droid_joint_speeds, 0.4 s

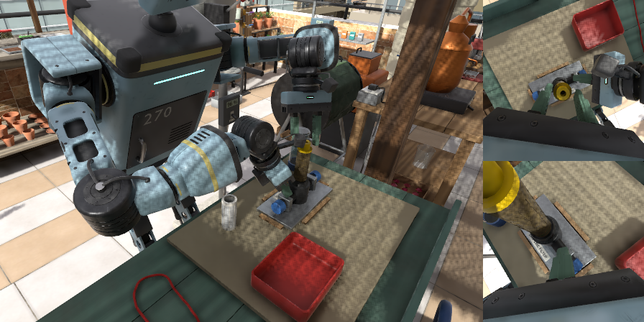R joints 93 21 -73 104 -116 74 15, 495 40 78, 23 44 -87, 89 -45 1, 0. L joints 124 38 -87 112 -91 80 38, 495 101 199, 27 -20 -94, -61 -79 0, 42. Torso joints 431. Base. Camera 806 -527 566, -53 65 -53, 76 65 4

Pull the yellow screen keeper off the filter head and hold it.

[-0.01, 0.00, -0.01, -0.01, 0.00, -0.01, -0.01, 1.00, -0.01, 0.00, -0.02, -0.01, -0.01, -0.02, -0.01, 0.62, 0.004, 0.000, 0.000, 0.000]
